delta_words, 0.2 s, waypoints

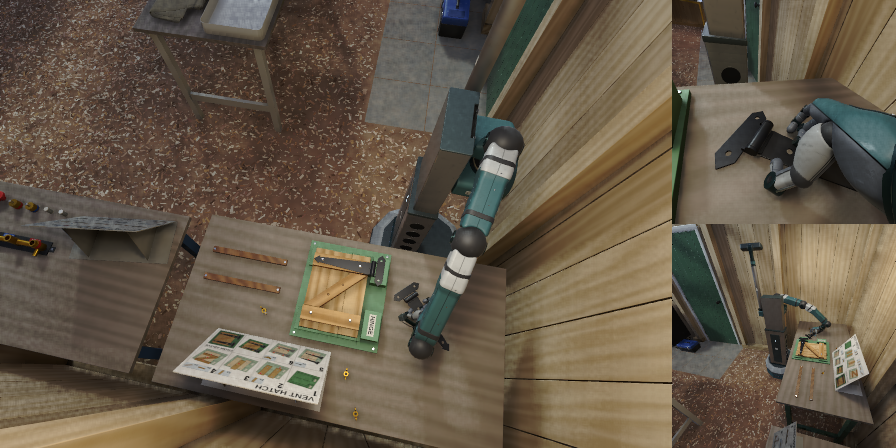R 286 1354 236, -27 87 42, 84 0 54, 31, tips 16 16 107, 16 78 108, 7 44 74. Base. Camera 2198, -1 92 38, 100 1 0

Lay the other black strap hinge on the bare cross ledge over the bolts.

R down 3 tipaway 0 close 1t500500500i500500500m500500500 B500500500
